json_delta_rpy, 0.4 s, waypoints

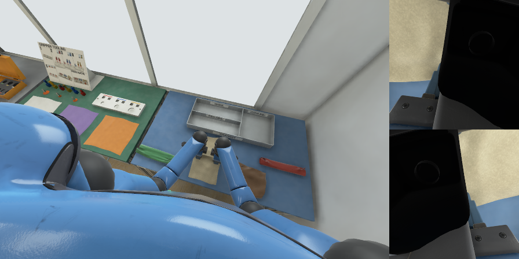R 429 -22 15, 0 0 -100, 100 0 0, 35. L 429 93 14, 0 0 -100, -100 -1 0, 35. Base. Camera 93 20 898, 49 15 -86, 29 -96 0

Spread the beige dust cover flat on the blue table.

{"right": {"position": {"x": 0.4, "y": -0.9, "z": -4.3}, "rotation": {"roll": 0.0, "pitch": 0.1, "yaw": 0.0}, "grip": 0.29}, "left": {"position": {"x": -0.1, "y": -0.1, "z": -3.3}, "grip": 0.30}, "base": {"forward": 0.0, "left": -0.1, "turn_left": 0.0}}
